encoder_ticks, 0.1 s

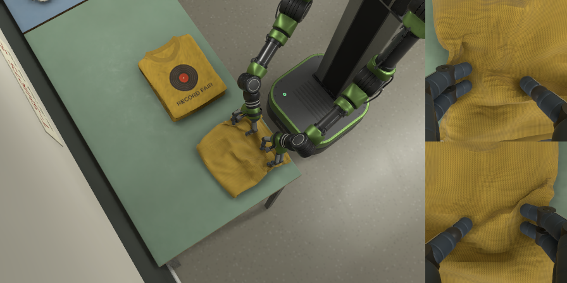R joints -19 19 54 46 -50 71, 615 15 833, 42 4 -91, 10 -100 0, 56, tips 0 -37 146, 12 36 147, -12 36 147. L joints 5 13 63 48 -71 53, 607 179 835, 41 -6 -91, -14 -99 0, 56, tips 0 37 145, 12 -36 146, -12 -36 147. Torso joints 775. Base. Camera 1084 471 2715, -17 -24 -96, -80 60 -1
1829,2261,2664,2574,1485,2852,56,0,-37,146,12,36,147,-12,36,147,2108,2196,2761,2593,1245,2648,56,0,37,145,12,-36,146,-12,-36,147,775,0,0,2048

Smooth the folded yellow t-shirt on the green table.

1831,2283,2611,2590,1498,2828,56,0,-37,146,12,36,147,-12,36,147,2108,2214,2713,2599,1260,2631,56,0,37,145,12,-36,147,-12,-36,147,775,0,0,2048
